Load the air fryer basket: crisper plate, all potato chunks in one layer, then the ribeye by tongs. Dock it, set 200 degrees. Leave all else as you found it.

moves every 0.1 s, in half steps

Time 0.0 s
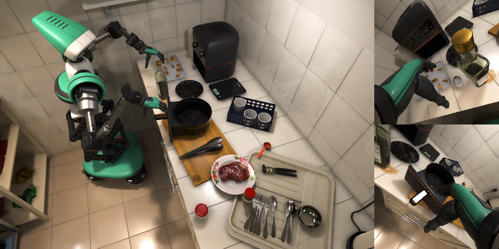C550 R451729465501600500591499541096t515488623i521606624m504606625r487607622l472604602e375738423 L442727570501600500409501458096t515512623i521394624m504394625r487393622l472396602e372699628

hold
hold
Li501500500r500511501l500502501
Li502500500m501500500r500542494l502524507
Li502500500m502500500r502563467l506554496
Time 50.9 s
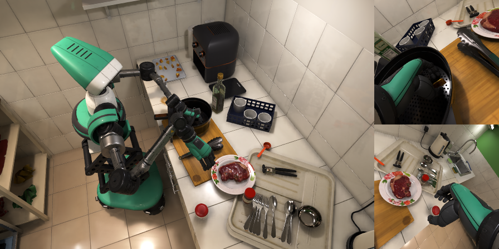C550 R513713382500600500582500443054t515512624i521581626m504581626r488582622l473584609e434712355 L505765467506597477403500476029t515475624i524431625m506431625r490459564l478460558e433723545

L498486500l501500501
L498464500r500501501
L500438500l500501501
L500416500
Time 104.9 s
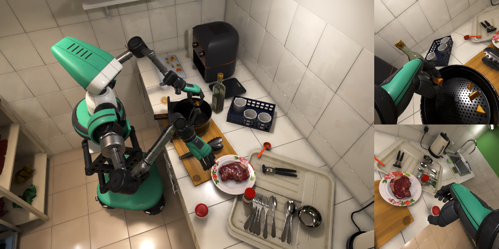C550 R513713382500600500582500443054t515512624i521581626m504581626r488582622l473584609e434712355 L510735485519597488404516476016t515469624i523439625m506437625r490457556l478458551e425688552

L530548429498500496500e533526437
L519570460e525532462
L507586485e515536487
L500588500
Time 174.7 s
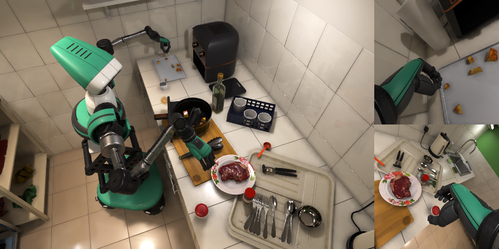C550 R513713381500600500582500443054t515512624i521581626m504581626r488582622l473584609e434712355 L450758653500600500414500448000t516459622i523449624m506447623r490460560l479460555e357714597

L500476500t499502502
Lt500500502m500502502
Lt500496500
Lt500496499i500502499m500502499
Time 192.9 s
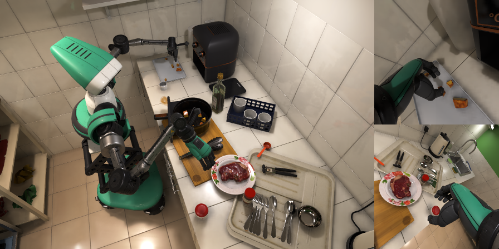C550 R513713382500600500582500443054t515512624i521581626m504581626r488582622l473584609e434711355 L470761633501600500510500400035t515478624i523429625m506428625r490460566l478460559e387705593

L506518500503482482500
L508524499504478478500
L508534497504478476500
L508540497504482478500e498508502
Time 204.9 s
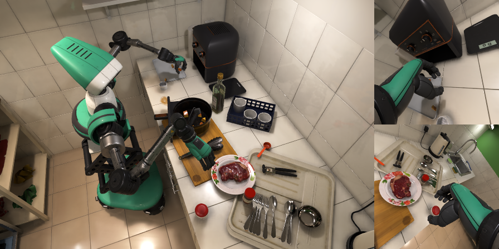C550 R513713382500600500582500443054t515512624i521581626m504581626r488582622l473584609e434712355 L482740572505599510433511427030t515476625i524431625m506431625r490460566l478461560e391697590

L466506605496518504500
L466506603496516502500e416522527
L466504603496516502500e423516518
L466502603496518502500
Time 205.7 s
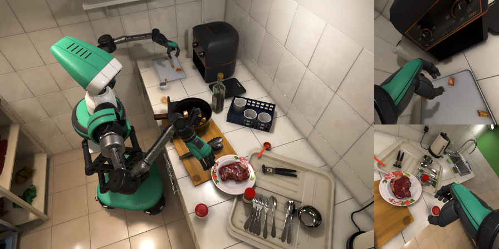C550 R513713382500600500582500443054t515512624i521581626m504581626r488582622l473584609e434712355 L468742616502600503416503446030t515476625i524431625m506431625r490460566l478461560e363706597

L466518599496516502500
L471530593496516502500
L479554566498512502500
L489572537e492510501
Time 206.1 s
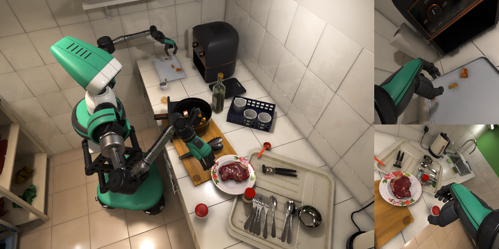C550 R513713382500600500582500443054t515512624i521581626m504581626r488582622l473584609e434712355 L462751632500600500411500455030t515476625i524430625m506431625r490460566l478461560e360709597

L495568514e494506500
L498550502
L500526498
hold
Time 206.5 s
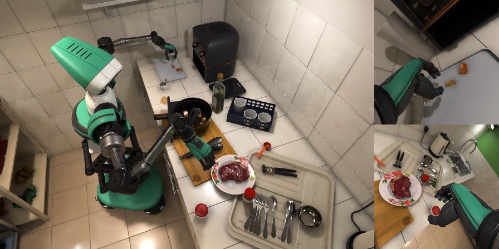C550 R513713382500600500582500443054t515512624i521581626m504581626r488582622l473584609e434712355 L462760634500600500411500455030t515476625i524431625m506431625r490460566l478461560e359711597

L500500500
hold
L500502498500502500500t500501500i500499500m500499500
L501514492500506500500
L505532488500512500500
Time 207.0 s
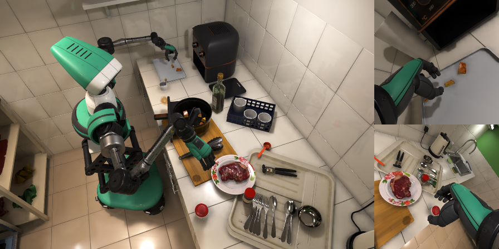C550 R513713382500600500582500443054t515512624i521581626m504581626r488582622l473584609e434712355 L462762633500600500410500456031t514476625i524430626m507430625r490460566l478461560e359711597

L505548488500512500500
L505554490498510500500
L502548494
L500536498
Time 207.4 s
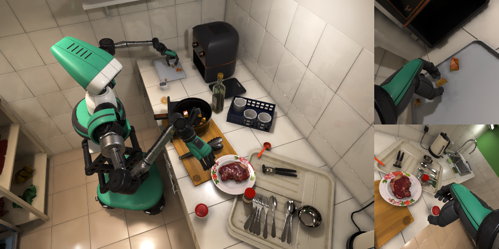C550 R513713382500600500582500443054t515512624i521581626m504581626r488582622l473584609e434712355 L463773631499600500407499463032t514477625i524430626m507430625r490460566l478461560e361713598

L500520500
hold
L498504500500500500500
Lt501500500
Lt501497500i500502500m500502500
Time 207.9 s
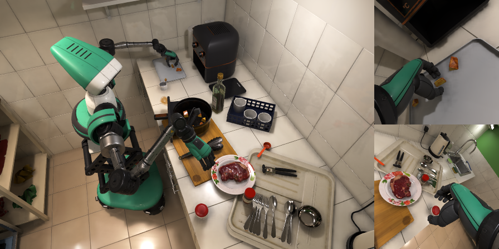C550 R513713381500600500582500443054t515512624i521581626m504581626r488582622l473584609e434712355 L463774631500600500407500463031t514476624i524430625m506430625r490460566l478461560e361714598

Lt501494500i500505500m500505500
hold
Lt500495500i500505500m500505500
Lt500494500i500505500m500505500
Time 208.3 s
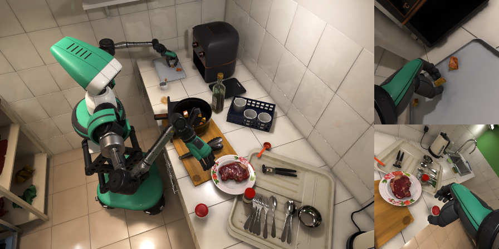C550 R513713381500600500582500443054t515512624i521581626m504581626r488582622l473584609e434712355 L463774631500600500407500463023t515473625i524435625m506435625r490460566l478461560e361714598

L500504500i500505500m500505500
Lt500493499i500505500m500505500
Lt500493499i500505500m500505500
Lt500493499i500505500m500505500
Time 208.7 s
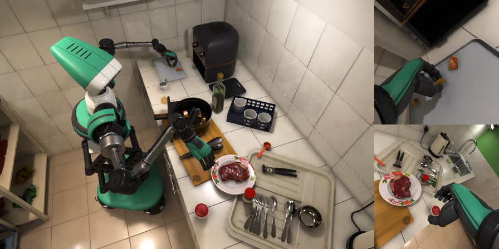C550 R513713381500600500582500443054t515512624i521581626m504581626r488582622l473584609e434712355 L463774631500600500407500463011t515467625i524441626m506441625r490460566l478461560e361714598

Lt500499500i500506500m500503500
Lt500496499i500502499m500501499
L498504500t501491497i499502498m500503498r500499498l500499498
Lt502486496i499504498m499504498r500500497l501500497
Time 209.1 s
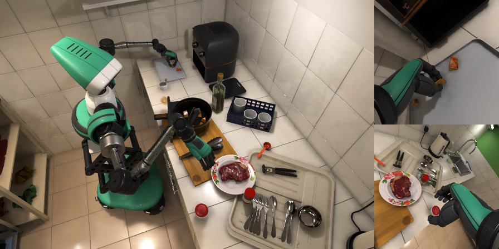C550 R513713381500600500582500443054t515512624i521581626m504581626r488582622l473584609e434712355 L463774631500600500407500463009t515467625i524443625m507443625r490460566l478461559e361714598

Lm499505498r500500497l501499497
Li499506498r500500497l501499497
Lr500500497
Lr500500497l500500498
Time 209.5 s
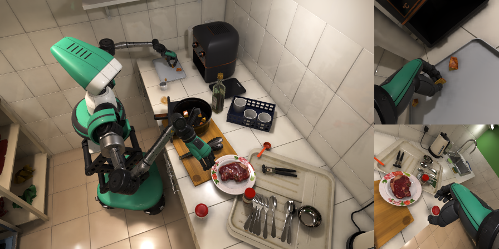C550 R513713381500600500582500443054t515512624i521581626m504581626r488582622l473584609e434712355 L463774631500600500407500463008t515466624i524443625m506443625r490460561l479460555e361714598

Lr500500497l500500498
hold
Lr500499497l500499498
hold
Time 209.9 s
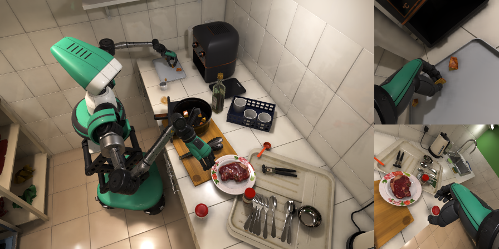C550 R513713381500600500582500443054t515512624i521581626m504581626r488582622l473584609e434712355 L463774631500600500407500463008t515466624i524443625m506443625r490459558l479459552e361714598

hold
L500498500t501488496r499499499l500499499
L500482500
L500460502
L498438502m500506497r500498499
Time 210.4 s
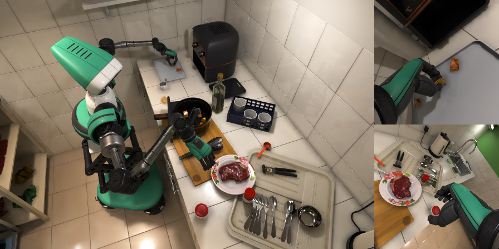C550 R513713382500600500582500443054t515512624i521581626m504581626r488582622l473584609e434712355 L463770631500600500407500463008t515466624i524443625m506443625r490458557l478458551e360713598

L500430500
L500438498
L500454498
L500476500
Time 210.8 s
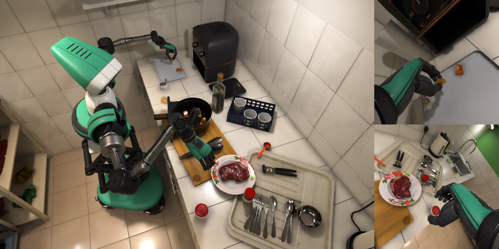C550 R513713381500600500582500443054t515512624i521581626m504581626r488582622l473584609e434712355 L463758631500600500407500463008t515466624i524443625m506443625r490457556l478458551e360711597

hold
hold
L500476500
L500450498
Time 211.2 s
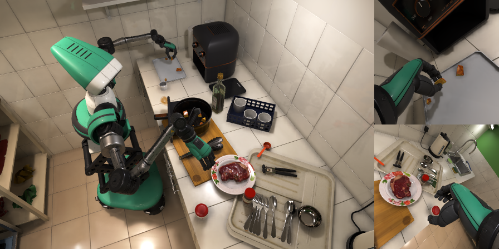C550 R513713382500600500582500443054t515512624i521581626m504581626r488582622l473584609e434712355 L463755631500600500407500463008t515466624i524443625m506443625r490457556l478458551e360711597

L505428482502500500500e502478500
L509422461502498502500
L513440431504494502500
L516470404504492504500
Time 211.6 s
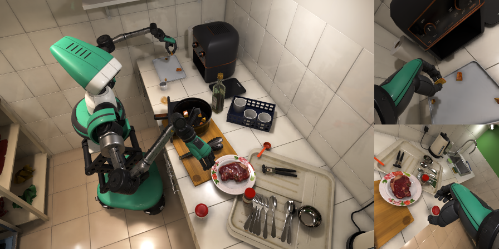C550 R513713382500600500582500443054t515512624i521581626m504581626r488582622l473584609e434711355 L464741623499600501408500461008t515466624i524443625m506443625r490457556l478458551e361707597

L519486392504492504500
L521492390504492504500
L521496388504492504500e532482495
L521496388504492504500e538478495
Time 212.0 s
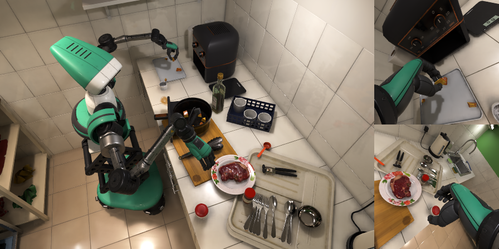C550 R513713382500600500582500443054t515512624i521581626m504581626r488582622l473584609e434711355 L469739600497600505410500456008t515466624i524443625m506443625r490457556l478458551e365705597

L519496390502492504500e546474492
L519496390502492504500
L521494390504494504500
L521496388504494504500
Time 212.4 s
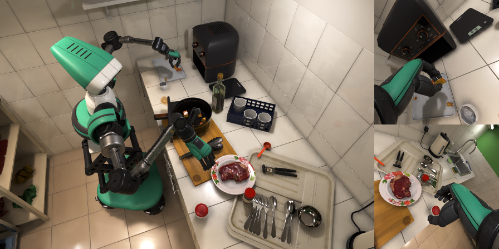C550 R513713382500600500582500443054t515512624i521581626m504581626r488582622l473584609e434712355 L473738576495600507413499451008t515466624i524443625m506443625r490457556l478458551e377699595

L521496390504492504500e580470470
L521496390504492504500e581464461
L521496390504492502500e583466453
L521496388504492502500e584474447
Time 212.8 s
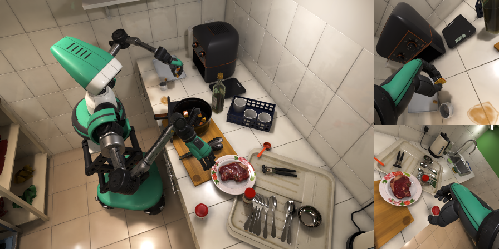C550 R513713382501600500582500443054t515512624i521581626m504581626r488582622l473584609e434711355 L478737553492599510416499446008t515466624i524443625m506443625r490457556l478458551e394692587

L519496388504492504500e585476437
L521494390502492504500e579476432
L521494390504492502500e576478422
L521496390504494502500e573484414
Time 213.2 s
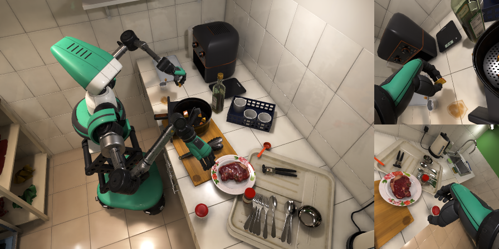C550 R513713382500600500582500443054t515512624i521581626m504581626r488582622l473584609e434712355 L482736532490599512419498441008t515466624i524443625m506443625r490457556l478458551e411687572

L521496390504494502500e567488408
L519496390504492502500e560490401
L519496390504492502500
L521496388504492502500
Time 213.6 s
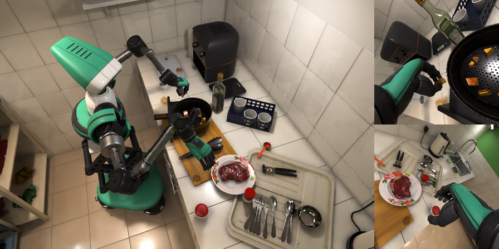C550 R513713382500600500582500443054t515512624i521581626m504581626r488582622l473584609e434712355 L487735506487598515423499436008t515466624i524443625m506443625r490457556l478458551e424686552

L521496388504492502500
L519500392504492502500
L518520404502494502500e521516388
L514546419502496502500
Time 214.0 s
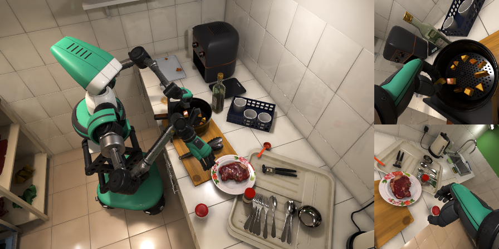C550 R513713381500600500582500443054t515512624i521581626m504581626r488582622l473584609e434711355 L492737483483597517427499432008t515466624i524443625m506443625r490457556l478458551e431688527

L508570451e516546447
L504586480t502489497e517564485
L502590498e519572507
L500584502e513564509
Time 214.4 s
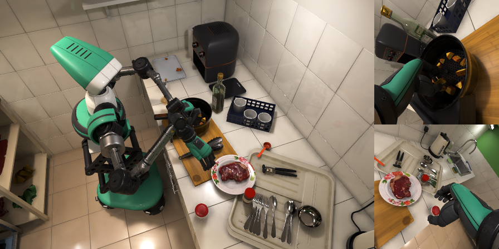C550 R513713382501600500582500443054t515512624i521581626m504581626r488582622l473584609e434711355 L493753476483597518428500431008t515466624i524443625m506443625r490457556l478458551e434700520

L498572502e510556505
L498550500e506544504
L498526500
L496522502500500500500
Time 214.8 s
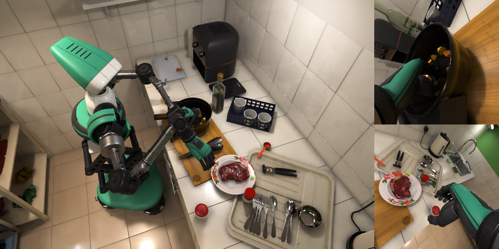C550 R513713381501600500582500443054t515512624i521581626m504581626r488582622l473584609e434712355 L493764476483597518428500431008t515466624i524443625m506442625r490457556l478458551e436710521

L502502502
L500498500t501488496m500505498
hold
hold
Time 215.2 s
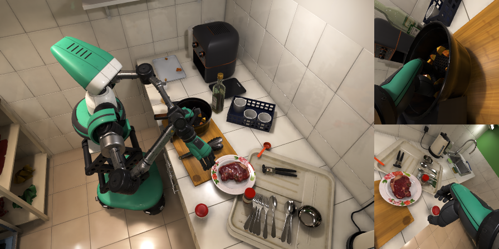C550 R513713382500600500582500443054t515512624i521581626m504581626r488582622l473584609e434712355 L493765477483597518428500431008t515465624i524443625m507443625r490457556l478458551e436710521

L500498500
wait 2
L498498500
hold
L500498500
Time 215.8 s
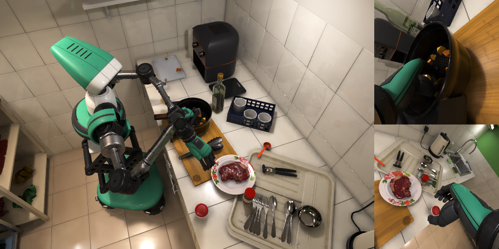C550 R513713382500600500582500443054t515512624i521581626m504581626r488582622l473584609e434712355 L493765477483597518428500431008t515465624i524443625m507443625r490457556l478458551e436710521

Lt500494498i499503499m499503499
Lt501500500i500501500m500501500
Lt500501500i500499500m500499500
Lt500501500i500498500m500498500
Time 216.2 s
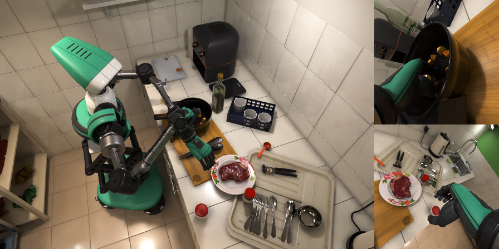C550 R513713382500600500582500443054t515512624i521581626m504581626r488582622l473584609e434712355 L493765477483597518428500431011t515467624i524442625m507442626r490457556l478458551e436710521

Lt500501500i500497500m500497500
Lt500502500i500497500m500497500
Lt500505500i500494500m500493500r500502503l501502502
Lr500501503l500501502
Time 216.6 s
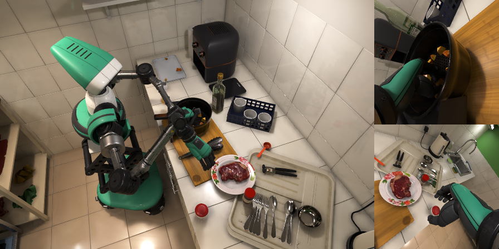C550 R513713382500600500582500443054t515512624i521581626m504581626r488582622l473584609e434712355 L493765477483597518428500431017t514470624i524438625m507437625r490457557l478459552e436710521

Li500496500r500502506l500502505
Lr500500504l500501504
Lr500501503
Lr500500502l501500502
Lr500500502
Lr500500502l500500502
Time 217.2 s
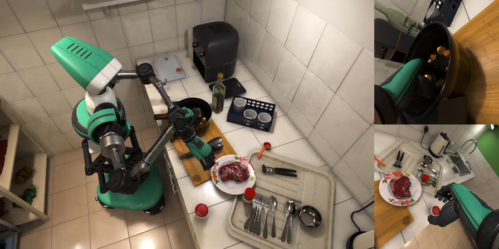C550 R513713382500600500582500443054t515512624i521581626m504581626r488582622l473584609e434712355 L493765477483597518428500431024t514472624i524434625m507433626r490459564l479461558e436710521

Lr500500502l500500502
L500498500
L500486500r500501501
L498464500r500501501
L498440500
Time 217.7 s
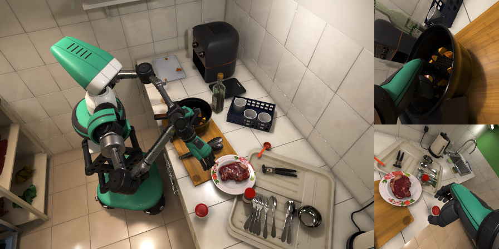C550 R513713382500600500582500443054t515512624i521581626m504581626r488582622l473584609e434712355 L493761476483597517428500431024t514472624i524434625m507433626r490460566l478461560e436708521

L500418502
L502406500e493450491
L500404500e489436487
L498416500e485438487
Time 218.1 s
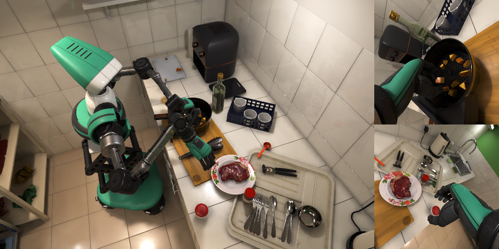C550 R513713382500600500582500443054t515512624i521581626m504581626r488582622l473584609e434712355 L493743476483597517428500431024t514472624i524434625m507433626r490460566l478461560e434698520

L498436500e485448489
L500462500e491466487
L500486502
L502494502
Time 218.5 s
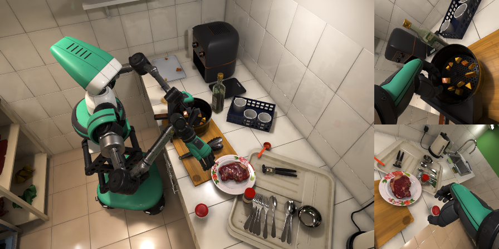C550 R513713381500600500582500443054t515512624i521581626m504581626r488582622l473584609e434712355 L493734476483597518428500431024t514472624i524434625m507433626r490460566l478461560e432690519

hold
hold
hold
hold
